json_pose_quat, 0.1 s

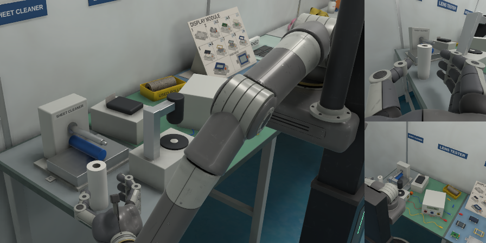R 347 472 100, 86 -50 2, -50 -86 0, 67, tips 0 -46 176, 30 44 178, 0 44 178, -30 44 178. Base. Camera -319 1040 769, 53 -70 -47, -78 -62 3
{"arm": {"position": [0.347, 0.472, 0.100], "rotation": [0.186, 0.677, -0.184, 0.688], "gripper": 0.067, "thumb": [0.000, -0.046, 0.176], "index": [0.030, 0.044, 0.178], "middle": [0.000, 0.044, 0.178], "ring": [-0.030, 0.044, 0.178]}, "base": [0.000, 0.000, 0.000]}

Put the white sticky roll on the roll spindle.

{"arm": {"position": [0.358, 0.467, 0.091], "rotation": [0.185, 0.684, -0.178, 0.683], "gripper": 0.068, "thumb": [0.000, -0.046, 0.175], "middle": [0.000, 0.045, 0.178]}}
